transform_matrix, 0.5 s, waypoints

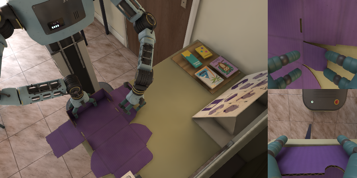R 314 -117 10, -3 0 -100, -1 100 0, 96, tips 19 -56 131, 19 56 131, -19 57 131, -19 -56 131. L 480 60 23, 2 -42 -91, -4 91 -42, 40, tips 19 28 112, 19 -28 112, -19 -27 112, -19 28 112. Base. Camera 901 -170 938, -47 29 -83, 59 81 -5
right matrix: -0.999 -0.012 -0.031 0.314 -0.012 1.000 -0.004 -0.117 0.031 -0.004 -1.000 0.010; gripper: 0.096; thumb: 0.019 -0.056 0.131; index: 0.019 0.056 0.131; middle: -0.019 0.057 0.131; ring: -0.019 -0.056 0.131
left matrix: -0.999 -0.041 0.022 0.480 -0.046 0.909 -0.415 0.060 -0.003 -0.416 -0.909 0.023; gripper: 0.040; thumb: 0.019 0.028 0.112; index: 0.019 -0.028 0.112; middle: -0.019 -0.027 0.112; ring: -0.019 0.028 0.112
base: 0.000 0.000 0.000

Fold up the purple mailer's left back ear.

right matrix: -0.998 -0.019 -0.055 0.312 -0.019 1.000 0.000 -0.116 0.055 0.001 -0.999 0.001; gripper: 0.095; thumb: 0.019 -0.056 0.132; middle: -0.019 0.041 0.134; ring: -0.019 -0.031 0.133
left matrix: -0.999 -0.041 0.021 0.482 -0.046 0.907 -0.419 0.031 -0.002 -0.420 -0.908 0.057; gripper: 0.038; middle: -0.019 -0.027 0.111
